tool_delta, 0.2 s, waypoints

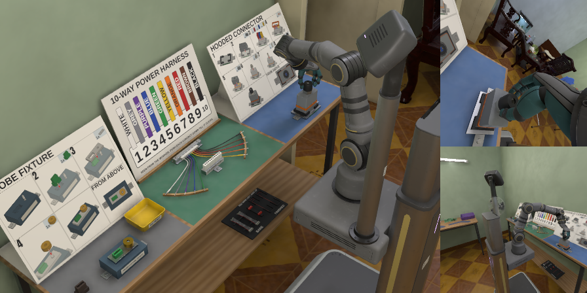R 287 1256 1848, 0 100 0, 90 0 43, 34, tips 13 15 105, 18 61 106, 3 62 105. Base. Camera 1372, -1 64 77, 100 2 0

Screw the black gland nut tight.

R499498501500500391504t500499500i500503500m500501500 B500499500
